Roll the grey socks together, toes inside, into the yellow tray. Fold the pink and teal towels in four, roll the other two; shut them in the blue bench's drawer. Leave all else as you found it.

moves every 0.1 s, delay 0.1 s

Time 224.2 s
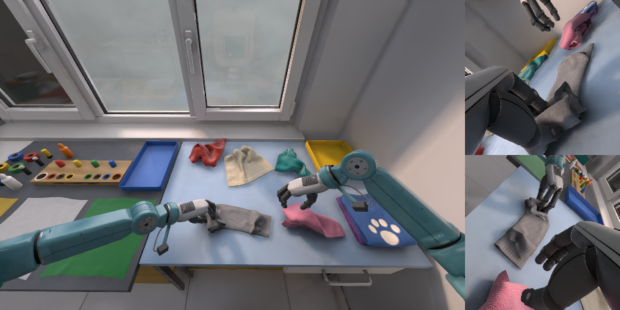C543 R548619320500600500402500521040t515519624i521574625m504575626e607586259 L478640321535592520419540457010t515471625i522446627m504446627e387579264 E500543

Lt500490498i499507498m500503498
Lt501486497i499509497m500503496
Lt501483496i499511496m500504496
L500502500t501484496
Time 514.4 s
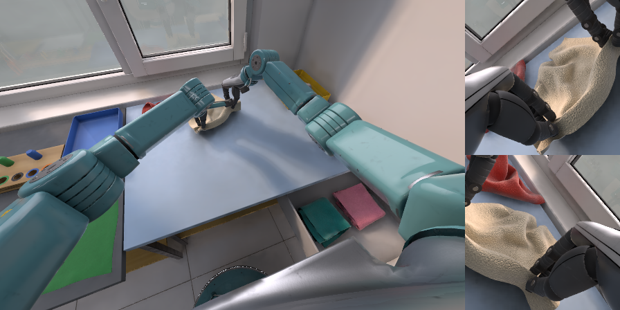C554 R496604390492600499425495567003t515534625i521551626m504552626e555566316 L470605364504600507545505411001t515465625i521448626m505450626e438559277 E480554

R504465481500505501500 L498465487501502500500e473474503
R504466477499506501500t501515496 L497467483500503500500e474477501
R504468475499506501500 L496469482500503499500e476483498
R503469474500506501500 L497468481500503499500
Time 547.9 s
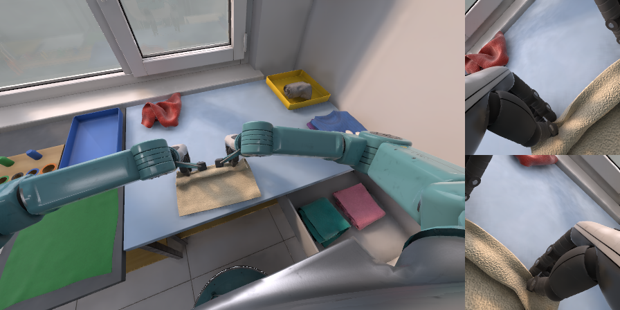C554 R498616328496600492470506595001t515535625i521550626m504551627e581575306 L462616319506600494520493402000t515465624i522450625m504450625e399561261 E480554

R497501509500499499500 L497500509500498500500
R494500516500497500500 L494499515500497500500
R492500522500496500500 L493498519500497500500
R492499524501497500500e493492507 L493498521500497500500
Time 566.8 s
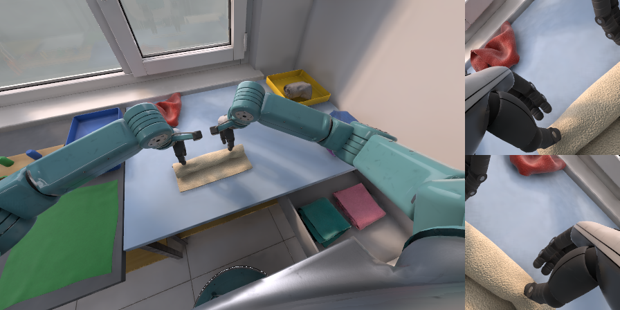C554 R494610341502598482462518591024t515527624i521566625m504566625e573573310 L458610327510598484529481406024t515473625i521434625m504434625e404563264 E480554

R501512498 L502512497
R501512497501500501500 L501512497501500500500
R501510498503500501500 L501511497502500500500
R500508498503500501500 L500507498503500501500
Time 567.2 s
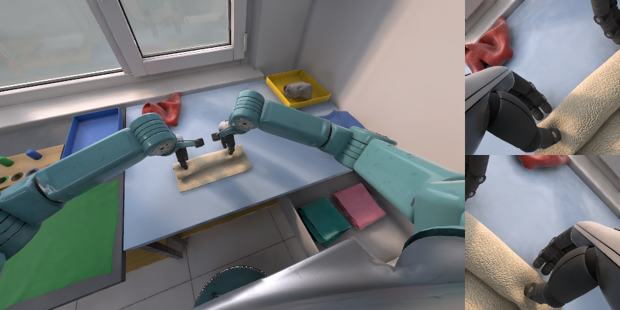C554 R495614340501598482461517591024t515527624i521566625m504566625e574575308 L459615325510598484529482406024t515473625i521434625m504434625e405566262 E480554

R500505499 L500504499503500501500
L500503500
hold
hold
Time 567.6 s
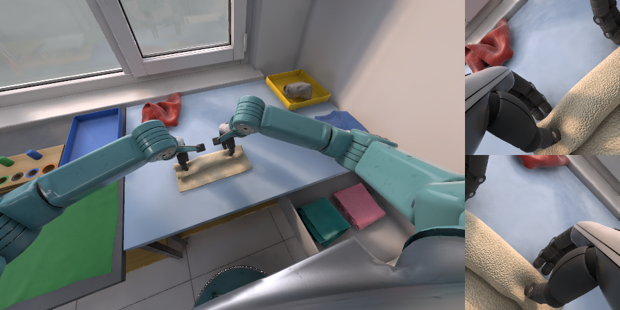C554 R495616340501599484461515591023t515528624i521566625m504566625e575576308 L459616325509599488529485405024t515472624i521434625m504434625e404567261 E480554

Rt500501500i500499500m500499500 Lt500498500i500502500m500502500
Rt500505500i500495500m500495500 Lt500495500i500505500m500505500
R501502499 Lt500495500i500505500
Ri500495500m500495500 L500501500t500495500i500505500m500505500
R500503500t500505500i500495500m500495500 Lt500494500i500506500m500505500
Rt500505500i500495500m500495500 Lt500494500i500506500m500505500
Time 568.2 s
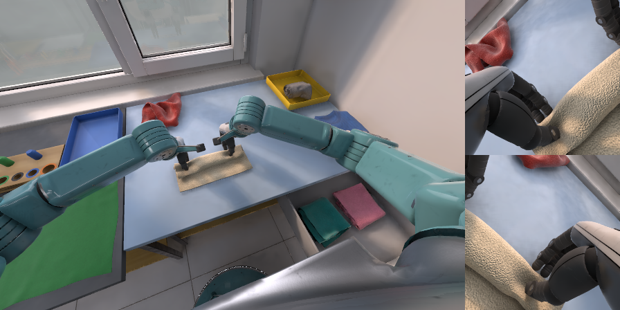C554 R495615339501599484461515591016t515530625i521561625m504562625e575576308 L459616325509599488529485405016t515470625i521438626m504439625e404567262 E480554

Rt500501500i500494500m500495500 Lt500498500i500507500m500506500
Ri500494500m500494500 Lt500498499i500508499m500506499
Ri500493499m500494499 Li500509499m500507499
Ri500493499m500493499 Li500509498m500507499
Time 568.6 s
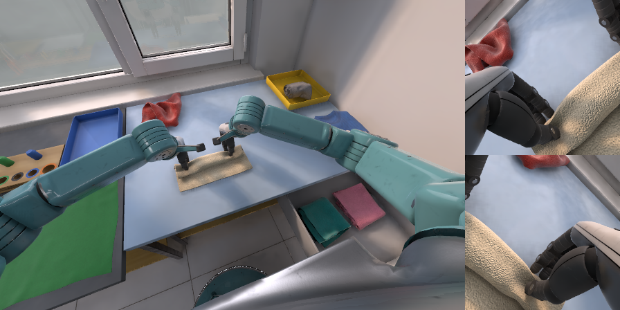C554 R495615340501599484461515591012t515529625i521556626m504557626e575576308 L459616325509599488529486405011t515470626i521444627m504444626e404567262 E480554

Ri500493499m500493499 Li500508498m500507499
Ri500494498m500493499 Li499504499m501507499
Rt500506499i499497499m500497499 Lt501490498i499506498m501503498
Rt501513497i499495498m501495497 Lt501484496i498509497m501504497
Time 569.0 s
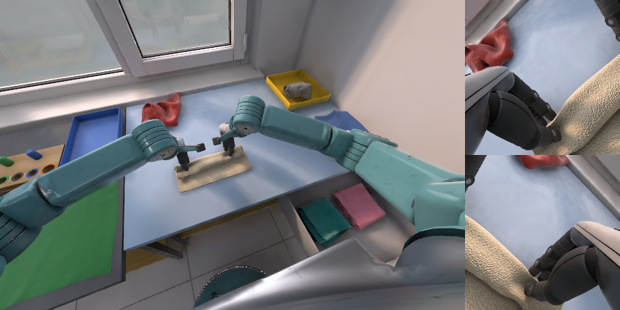C554 R495615340500599484461515591007t515528625i522549625m504552627e575576307 L459616325509599488529486405009t515472626i522448626m504448627e404567262 E480554

Rt501518495i499493497m501494496 Lt502479494i498512495m500506496
Rt501519495i499492497
Rm500494497
R501503499i499493497 L499502499t502482495
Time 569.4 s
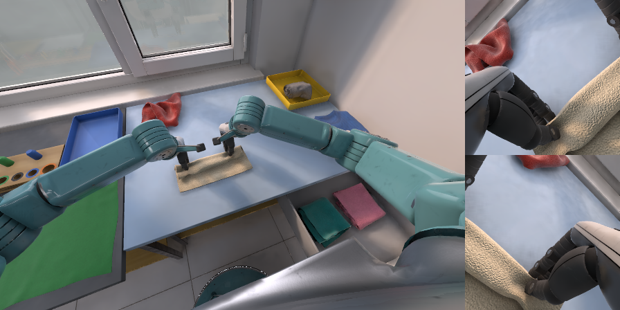C554 R495615340500599484461515591003t515531625i521547624m504551626e575576307 L459616325509599488529486405006t515470625i520449626m503448626e404567262 E480554

hold
R501503499 L500502499
R501503499 L500502498
R501503499
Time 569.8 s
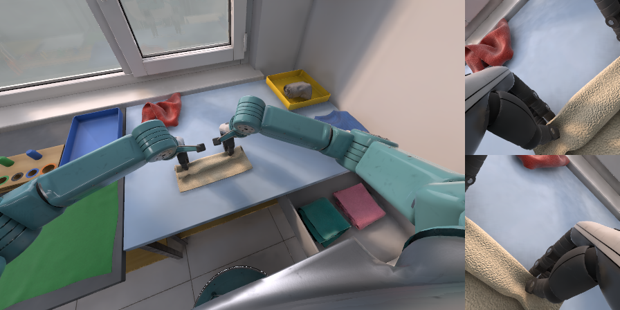C554 R495615339500599484461515591003t516532625i521548625m503551626e575576307 L459616325509599488529486405006t515469625i520449626m503448626e404567261 E480554

R501503498
L500502498
Rm501494497
R501503498t501516495
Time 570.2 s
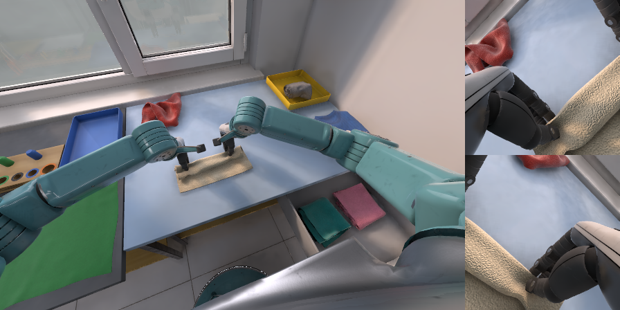C554 R495615339500599484461514591002t516533625i521549625m503550626e575577307 L459616325509599488529486405006t515469625i520449626m503448626e404567261 E480554

R502503498500500500500
L500502498
R501503499
R501503498
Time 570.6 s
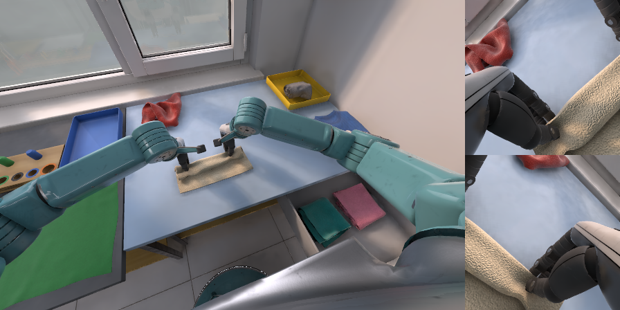C554 R495615339500599485461514591002t516533625i521549625m504550626e575577307 L459616324509599488529486405006t515469625i520449626m503448626e404567261 E480554

L499502499
hold
L500502499
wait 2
R500502503501500500500 L498502503
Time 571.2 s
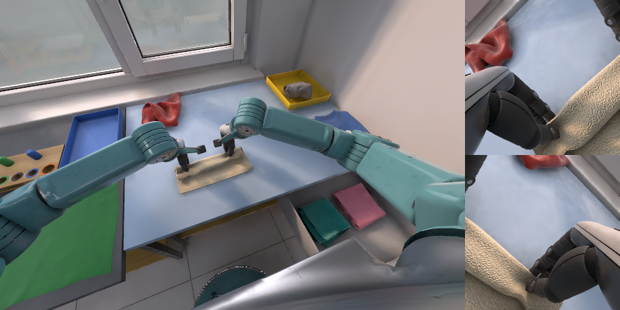C554 R495615338500599485461514591002t516533625i521549625m504550626e575577307 L459616324509599488529486405006t515469625i520449626m503448626e404567261 E480554

R498502507502500500500 L497501507501500501500
R496502513503500501500 L495500513503500501500
R495501516503500501500 L493500517504500501500
R494500518504500501500 L492500519504500501500
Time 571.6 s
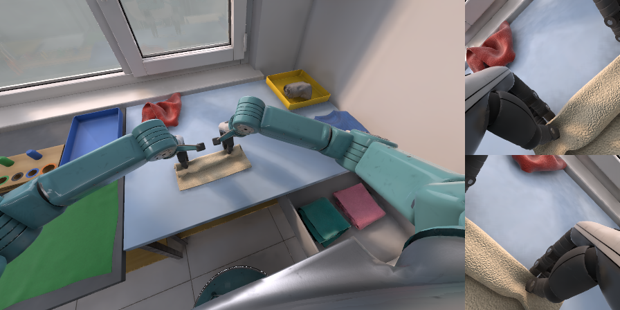C554 R494615342499599487461511591001t516533625i521549625m504550625e575577307 L458616328508599490529488405006t515469625i520449626m503448626e404567262 E480554

R494500518505500502500 L493499518504500502500e502495504
R496499514508500503500 L494498515507500502500e500496502
R498497508511500505500 L496497511510500503500
R500496502513500506500 L498496504513500504500
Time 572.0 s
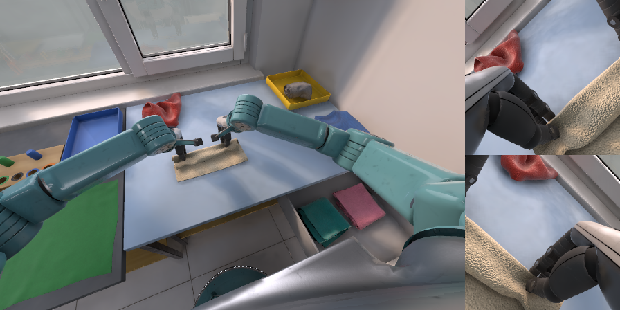C554 R491614348496600496461502592001t516533625i521549625m504549625e573576308 L455615335506600498529497404005t515469625i520449626m503449626e405566263 E480554

R502496498515500506500 L500495498515499505500
R502496495516500507500e517506489 L502495494516499505500
R503496493516500507500 L503496492517500505500
R504496491516500507500 L503496491517501505500
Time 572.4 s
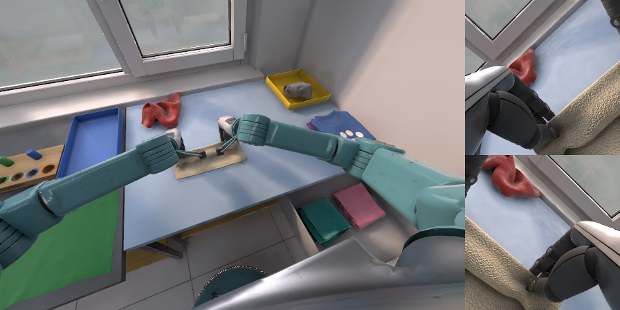C554 R492612348486597518461478590000t516534625i521549625m504549625e579579304 L455613335499598520529519406005t515468625i520448626m503449626e403568260 E480554

R504497489516500507500 L503497489517500505500
R505498488516500507500 L504497488517500505500e499510492
R505499487516500506500 L505498487516500505500e500510492
R505500486515500506500 L505499486516500505500e502512492
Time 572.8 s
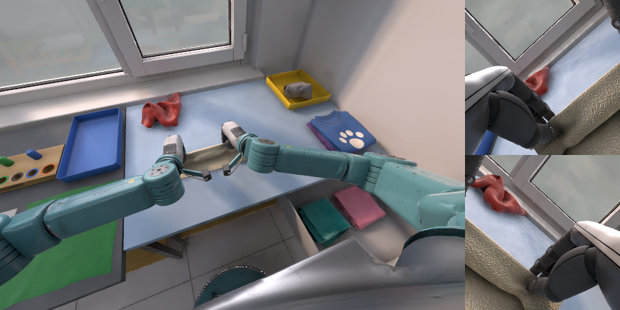C554 R493610344477589539465454582000t516534624i521550625m504549625e585583297 L457611331492590543526544414004t515468625i520448626m503448626e402573255 E480554

R506501484515500507500 L506502484517500505500e504514491
R507502483515500507500 L507503483516500505500
R507504482515500506500 L507504481515500505500
R507507481512501505500e508508480 L507507481513500504500
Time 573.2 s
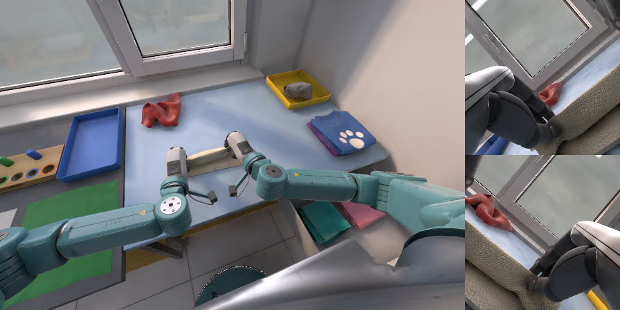C554 R495610339470578555469437571000t516535624i521550626m504549625e591588288 L459610326487578561523562425004t515467625i520448626m503448626e403578252 E480554

R506510483509500504500 L506509483510500503500
R504510488506500502500 L504509487506499502500
R503509492503500501500 L503508492503499501500
L502506496
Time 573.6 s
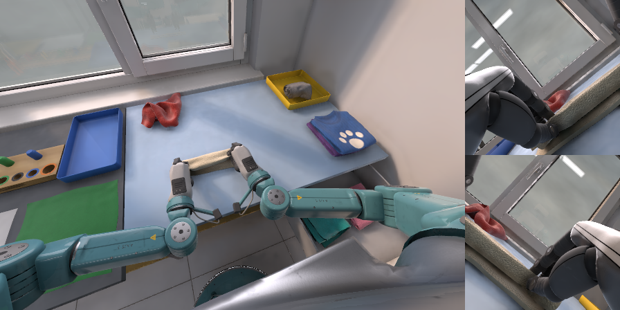C554 R497613332465567566474426561000t516535624i521550626m504549625e594591281 L461614318483567572520574436004t515467625i520448626m503448626e405584248 E480554

R501503499
R500502500
hold
hold
R501501500494500497500t500512496i499491496m500497498 L500500500494500498500t501487496i500510496m501504497
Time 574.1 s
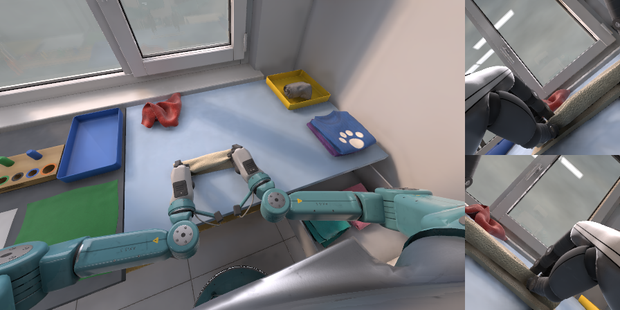C554 R498614331465566566474425561000t516535624i521550626m504549625e594591280 L461614318483567572520574436004t515467625i520448626m503448626e406585247 E480554

R501501500488500495500t500504498i500501499m500505499 L500499499487500496500t501494498i501501499m501496499e494493504
R501500500485500493500t499495500i500512500m500514501 L500499499485500496500t500503500i501490500m501488500
R501500499484500493500t499492501i499514500m500515501 L500500499485500496500t500506500i500487499m500488499
R501499498485500494500t500491501i499514499m500514501 L500499498485500495500t499507500i500487499m500489500
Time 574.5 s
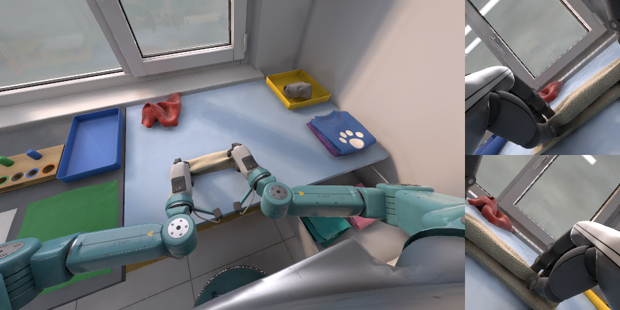C554 R498614331469576557470436570004t515535624i522555626m504555625e594590282 L462614317486577562523564426009t516467624i521444626m504443625e405583248 E480554

R501499499485500494500i499508499m500510499 L500499498485500495500i499490499m500494500
R501499499485500493500t500495500i500502500 L500499498485500495500t500505500i500497500m500498500e496491506
R500499498485500493500 L501499499484500495500i500501500
R500499498485500494500t500496500e492492517 L501499499484501495500m500501500
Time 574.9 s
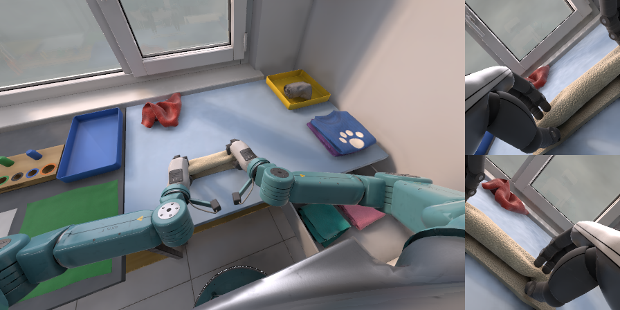C554 R499614329477589538465456582025t515529624i521568625m504569624e592587287 L462615316492590544527544415025t515472624i521431625m504433625e403580250 E480554

R500499499485500494500t500504500m500502501 L501499499485501495500t500501500i500499500
R501499499486500494500t501510499i500496499m500499501 L500499498485500496500t500494499i500502499
R500499499486500494500t501514497i500493498m500496500 L500499499486500496500t501489498i500505499m500503499
R500500499491500496500t501512497 L500499499491500497500t501486497i500507498m500504498
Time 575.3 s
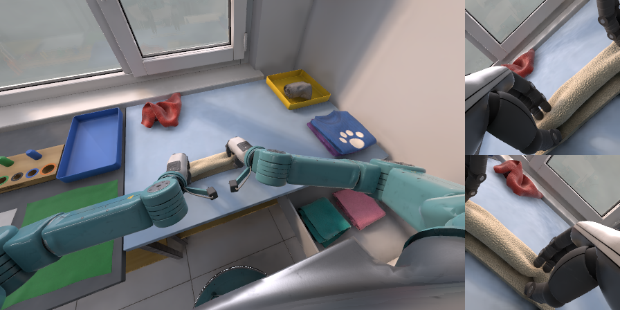C554 R499614328486597519462477590023t515530624i521567625m504571625e589584294 L463614314498597523529522407026t515473624i521432625m504433625e402577252 E480554

Rt499492501i500502500m500496500 Lm500503499
Ri500505502m500497501 Lt500496500i500503500
Ri500506502 Lt500501501i500500501
Ri500504501m500498500 Lt500503501m500500501
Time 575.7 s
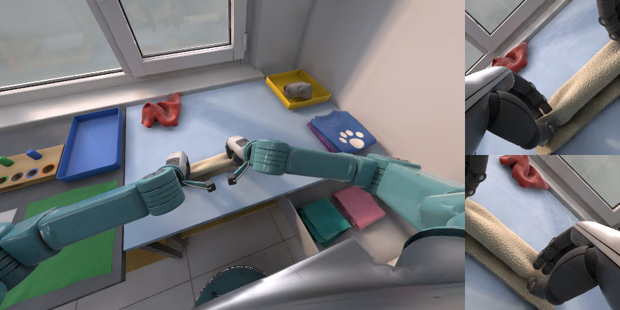C554 R499614327489599511461485591019t515532623i521565625m504567625e587584296 L463614314501599515529514405010t516462622i521437624m504436624e402576253 E480554

Lm500501501
R500500500499500500500 Lt499503501i500499501
R500497502497500499500 L500497502497500499500
R499492504494500497500 L499492504493500498500i500499500
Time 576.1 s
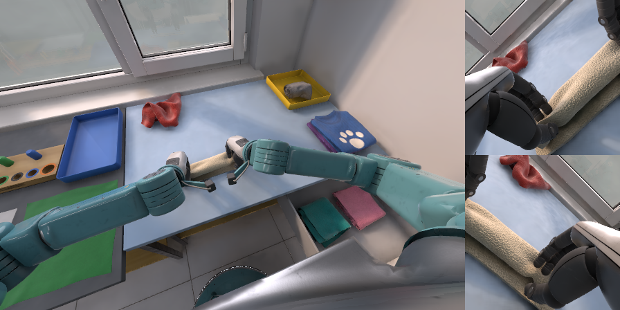C554 R499614327489599510461486591024t515527624i521567626m504566625e587584296 L463614314501599514529513405014t516466623i521437625m504437625e402576253 E480554

R497488508490500495500 L497487508490500497500
R496485512488500495500 L496484512487500497500
R494485515487500495500i500499500 L495486516486500496500e503482515
R494488517488500495500i500498500m500501500 L494488518487500496500t500501500
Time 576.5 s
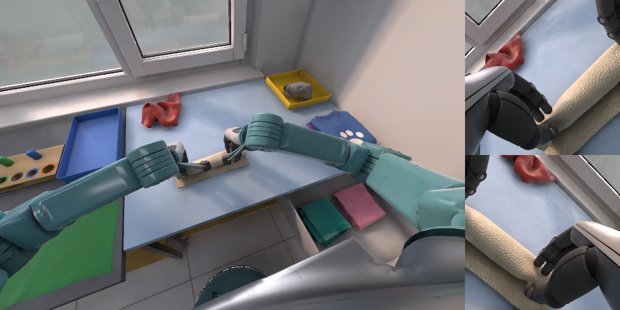C554 R499609330495600498461500592024t515527624i521568626m504565625e582581301 L462609316504600501530500404016t515467624i521436625m504437625e403572257 E480554

R494491516490500496500 L494491515490500497500
R496494511493500497500 L496494511493500497500t500506500i500498500m500496500
R498496506496500498500 L498497506
R499499502
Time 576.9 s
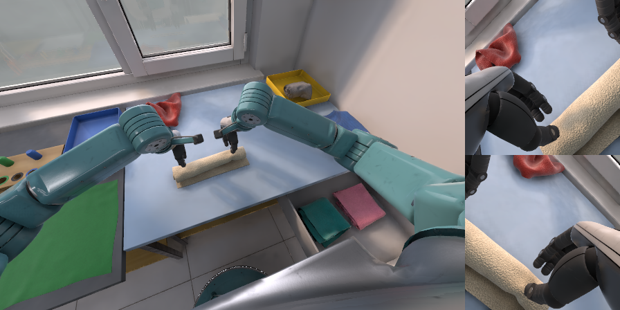C554 R497606335501599483461516591024t515527624i521566626m504566625e574577307 L460606322509598485529483406018t515469624i521436625m504437625e404567261 E480554

hold
hold
hold
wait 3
R500502502 L500503501
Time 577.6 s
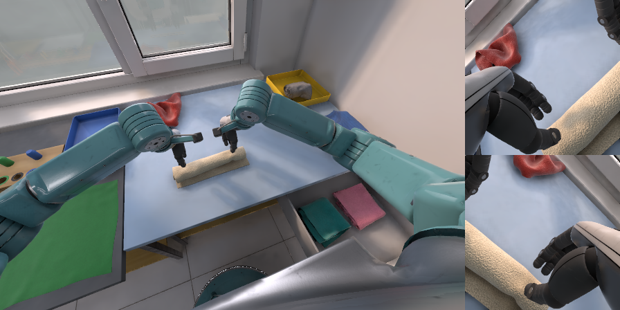C554 R496605336502598482461517590024t515527624i521566626m504566625e573576308 L460605322510598485529483406024t515473624i521434625m504433625e405567262 E480554

R499505503 L499506502499500500500
R498509505499500500500 L499509503
R497511506 L499511503499500500500
R498513504 L499513502
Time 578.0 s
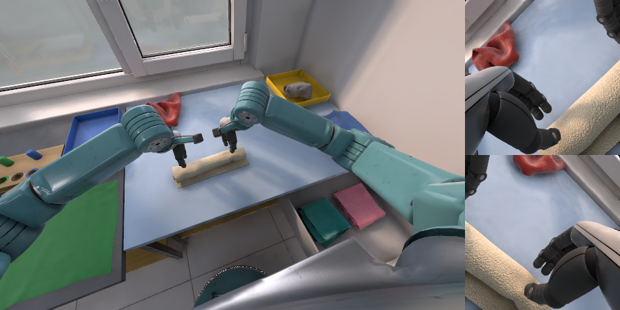C554 R496608337502598481461518590024t515527624i521566626m504566625e573577307 L459608323510598484529482406024t515473624i521434625m504433625e405568262 E480554

R500513501 L500513500
R500513499 L501513498
R501513498501500500500 L501513497501500500500
R501511497502500501500 L500511498502500500500
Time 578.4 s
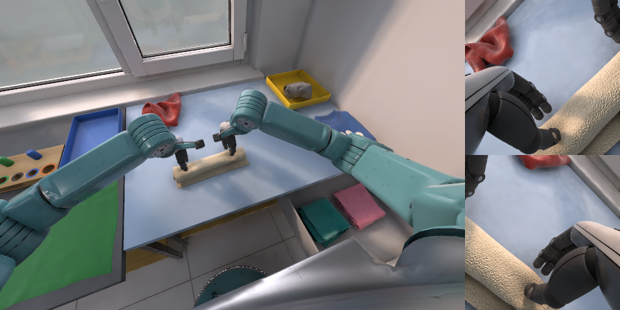C554 R496613338502598481461518590024t515527624i521566626m504566625e573579306 L459614323510598484529481406024t515473624i521434625m504433625e406570261 E480554

R501508498503500501500 L500508499503500501500
L500504499
Lt500500501
hold
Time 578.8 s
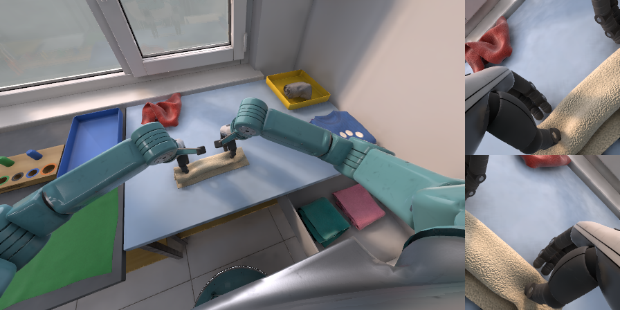C554 R496616337501599484461515591023t515528624i521566626m504566625e575580305 L459616323509599487529485406024t515473624i521434625m504433625e405572259 E480554

hold
Rt500499501
Rt500503501i500494500m500495500 Lt500495500i500503500m500505500
hold
Rt500505500i500494500m500495500 L500503499t500494499i500504500m500505500
Rt500506500i500493500m500495500 Lt499494499i500504500m500505500
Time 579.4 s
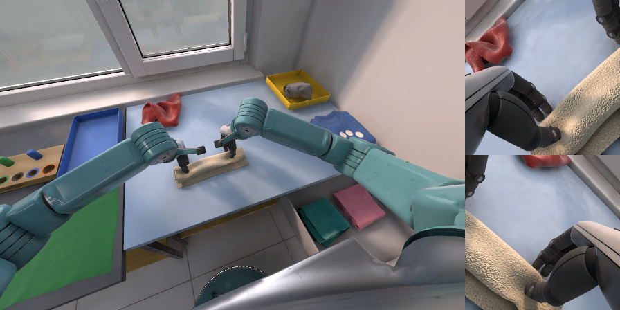C554 R496615337501599484461515591019t515529625i521562626m504563625e574580305 L459616323509599487529484406019t516471625i521436625m504437625e405572259 E480554

Rt500502500i500493500m500495500 L500503500t500496499i500504500m500505500
Ri500492499m500494499 Lt500499500i500504500m500505500
Rt500501499i500492499m500494500 Li500505500m500506500
Ri500492499m500495500 Lt500499500i500505500m500506500
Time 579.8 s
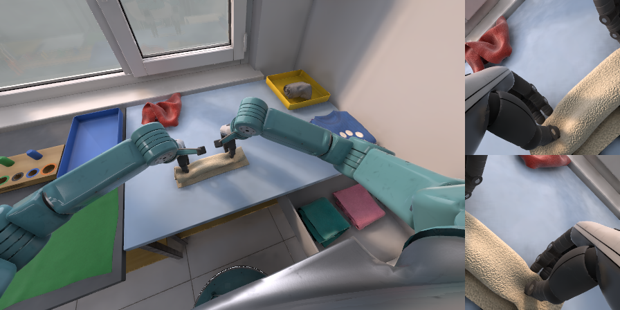C554 R496615337501599484461515591013t515529625i521556626m504557625e574580305 L460616323509599487529484406014t515470625i521440625m504441626e405572259 E480554

Ri500492498m500495500 Li500506500m500507500
Rm500494499 Li500506500m500507499
Ri500498499m500494499 Li500507499m500508498
R501504499t500508499i499496499m500499499 Li500508498m500507498
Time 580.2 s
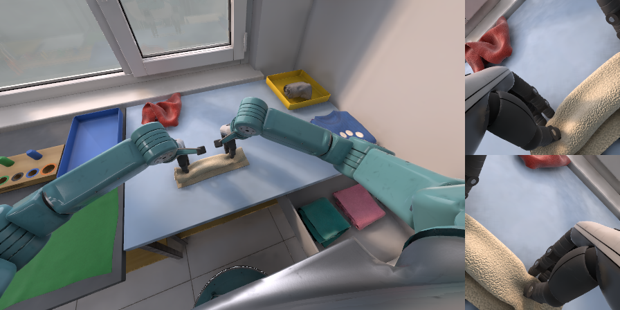C554 R496615337500599484461515591009t515526625i522549625m504551626e574580305 L460616323509599487529485406011t515472625i522444626m504446627e405572259 E480554

Rt501514497i499493497m501498498 Li499508498m501503498
Rt501519496i498490496m501496498
Rt501519495i498488495 Lt500489498i499504499m501505498
Rm500495498 Lt500484496i499506497m500507497
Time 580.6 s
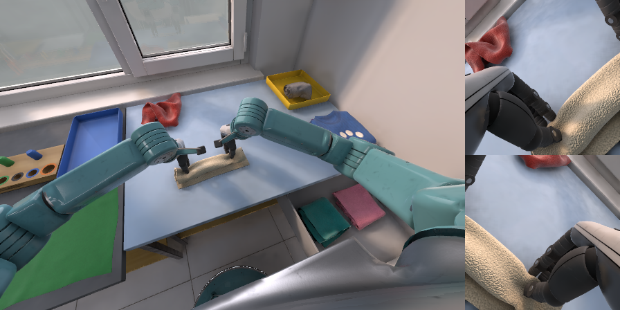C554 R496615337500599484461515591008t515527625i521550625m504550625e574580305 L460616323509599487529485406010t516473625i521449626m504449626e405572259 E480554

Rt502518495 Lt501480495i499509496m500508497
Li499509496
hold
L500503498m501506497
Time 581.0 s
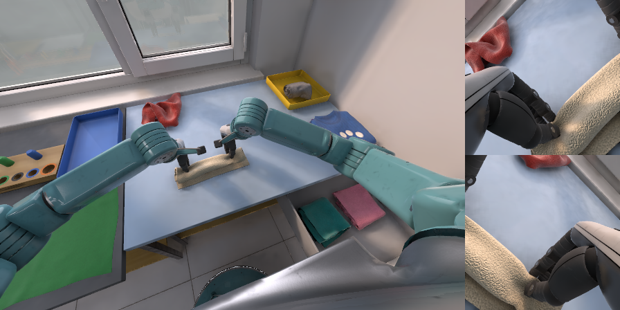C554 R496615337500599484461515591007t515528625i520549625m504550625e574580305 L460616323509599487529485406002t516468625i521450625m504451626e405572259 E480554

R502504499 Lt500485495i499509497
L500503498
R502504499t502518495 L500503498t500485495m500507497
Lt500484495
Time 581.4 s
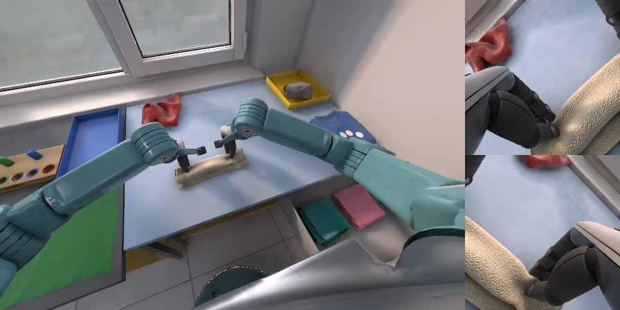C554 R496615337500599484461515591006t515528625i520549625m504550625e575580304 L460616322509599487529485406001t516468625i521451625m504451626e405572259 E480554

R502504498 L500503498
hold
L500503498
R502504498
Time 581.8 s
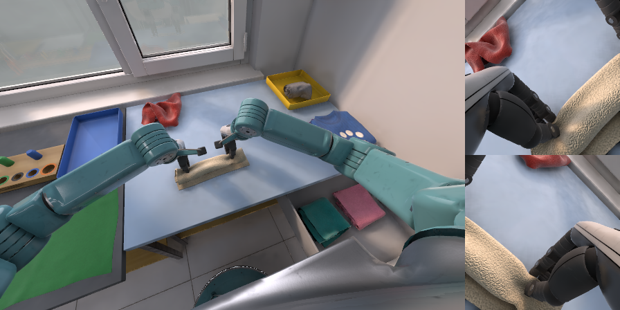C554 R496615337500599484461515591006t515528625i520549625m504550625e575580304 L460616322509599487529485406001t516468625i521451625m503452626e405572259 E480554

L499503498
L499503497
R502504498
L500503498
